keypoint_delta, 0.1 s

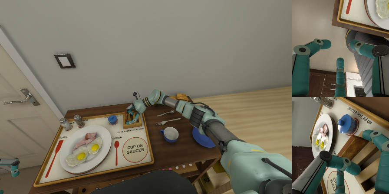R -132 558 488, -85 50 -16, 49 87 9, 78, tips 0 29 102, 49 28 147, -49 28 147. L -479 463 105, 0 100 1, 60 0 80, 44, tips 0 30 147, 26 -15 147, -26 -15 147. Base. Head -15 40. Camera 651, 0 65 76, 100 0 0

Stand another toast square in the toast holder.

R515478509503515491517515505t500500500i500500501m500500500 L500500500t500500500i500500500m500500500 B500500500 E500500
